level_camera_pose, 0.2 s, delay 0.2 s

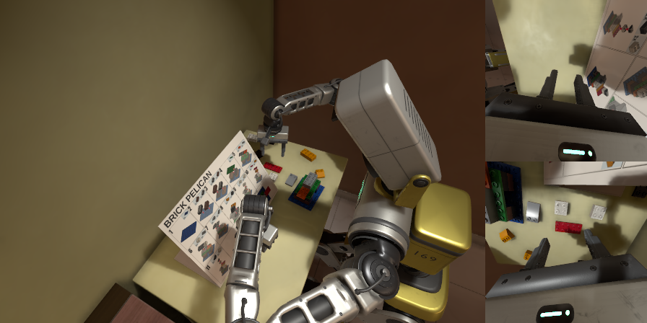R 60 736 716, 0 100 -1, -99 0 17, 67. L -14 753 345, 0 100 0, -82 0 57, 33. Base. Camera 851, -6 73 68, 100 8 0
R515684429500600499401500517067 L497688336500600500418500557033 B500500500

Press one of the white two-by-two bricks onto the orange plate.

R506690433499600497405498468067
